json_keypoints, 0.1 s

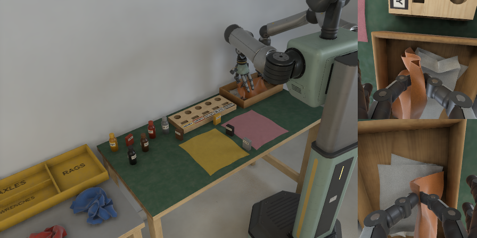R 621 -165 106, -5 0 -100, -99 -15 4, 0, tips 0 -7 143, 23 78 145, 0 5 148, -23 77 145. L 597 19 109, -5 0 -100, 99 14 -4, 0, tips 0 12 146, 23 -89 140, 0 -5 147, -23 -78 145. Base. Camera -824 1104 1083, 75 -34 -57, -45 -89 -6
{"right": {"points": [626.1, -164.8, 225.8, 630.6, -163.4, 105.4, 610.8, -166.3, 106.3], "thumb": [0.0, -6.9, 143.0], "index": [23.0, 78.0, 144.6], "middle": [0.0, 5.4, 148.2], "ring": [-23.0, 77.4, 145.1]}, "left": {"points": [602.2, 19.2, 229.4, 606.6, 20.8, 109.0, 586.8, 17.9, 109.9], "thumb": [0.0, 12.1, 145.7], "index": [23.0, -88.7, 140.2], "middle": [0.0, -4.6, 147.2], "ring": [-23.0, -77.5, 145.3]}, "base": [0.0, 0.0, 0.000]}

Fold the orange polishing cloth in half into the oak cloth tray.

{"right": {"points": [641.5, -161.8, 213.7, 648.1, -160.6, 93.5, 628.4, -163.6, 94.0], "thumb": [0.0, 22.2, 123.9], "index": [23.0, 78.2, 144.4], "middle": [0.0, -42.4, 106.3], "ring": [-23.0, 78.0, 145.3]}, "left": {"points": [617.6, 21.9, 216.4, 623.9, 24.3, 96.2, 604.1, 21.2, 96.7], "thumb": [0.0, -22.5, 123.0], "index": [23.0, -89.7, 139.6], "middle": [0.0, 42.5, 106.2], "ring": [-23.0, -77.7, 144.5]}}
